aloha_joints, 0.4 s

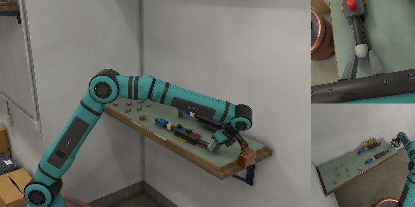R joints 65 28 79 25 98 44, 470 -662 43, 21 53 -82, 93 -37 0, 28. Camera -778 -1099 710, 81 48 -33, 51 -86 0
[1.138, 0.486, 1.373, 0.433, 1.707, 0.773, 0.25]

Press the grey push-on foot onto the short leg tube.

[1.137, 0.485, 1.376, 0.432, 1.706, 0.773, 0.38]
